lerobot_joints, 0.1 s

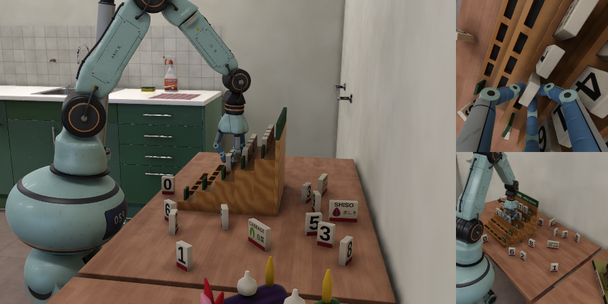R joints -27 18 115 0 42 29, 357 209 952, -6 4 -100, 100 -3 -6, 18, tips 0 -21 147, 12 8 146, -13 8 145. Torso joints 275. Base. Camera 613 -1229 1333, -18 96 -24, 98 18 0
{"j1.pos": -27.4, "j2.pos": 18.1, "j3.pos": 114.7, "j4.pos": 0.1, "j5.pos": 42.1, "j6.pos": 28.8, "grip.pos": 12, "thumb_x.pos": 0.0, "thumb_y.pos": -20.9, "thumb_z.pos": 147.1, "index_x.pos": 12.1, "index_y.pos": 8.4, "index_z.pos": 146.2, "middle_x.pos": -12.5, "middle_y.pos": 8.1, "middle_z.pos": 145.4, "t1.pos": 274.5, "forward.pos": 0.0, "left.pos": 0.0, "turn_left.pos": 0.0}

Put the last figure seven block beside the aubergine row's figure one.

{"j1.pos": -27.4, "j2.pos": 18.1, "j3.pos": 114.7, "j4.pos": 0.2, "j5.pos": 42.1, "j6.pos": 28.8, "grip.pos": 2, "thumb_x.pos": 0.0, "thumb_y.pos": -20.9, "thumb_z.pos": 146.1, "index_x.pos": 12.9, "index_y.pos": 7.8, "index_z.pos": 146.4, "middle_x.pos": -12.5, "middle_y.pos": 8.1, "middle_z.pos": 146.3, "t1.pos": 274.5, "forward.pos": 0.0, "left.pos": 0.0, "turn_left.pos": 0.0}
